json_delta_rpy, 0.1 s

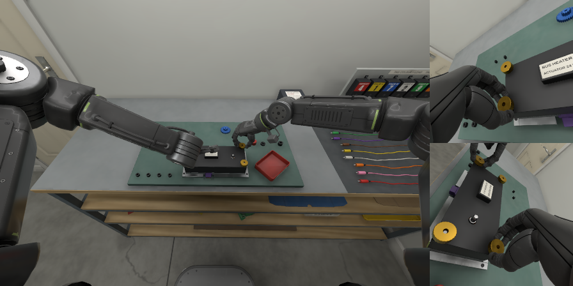R 532 -103 93, 0 -2 -100, 36 93 -2, 19, tips 13 24 104, 20 56 105, 5 54 105, -8 35 48, -18 35 43. L 458 98 91, -1 -1 -100, -90 -44 1, 18, tips 13 -23 104, 20 -54 105, 5 -55 105, -9 -35 47, -18 -35 43. Base. Head 0 49. Camera 133 0 560, 66 0 -75, 0 -100 0

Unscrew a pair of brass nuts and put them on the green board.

{"right": {"position": {"x": 0.5, "y": 0.6, "z": 0.1}, "rotation": {"roll": 0.0, "pitch": -0.1, "yaw": 10.1}, "grip": 0.05}, "left": {"rotation": {"roll": 0.1, "pitch": -0.1, "yaw": 10.8}, "grip": 0.04}}
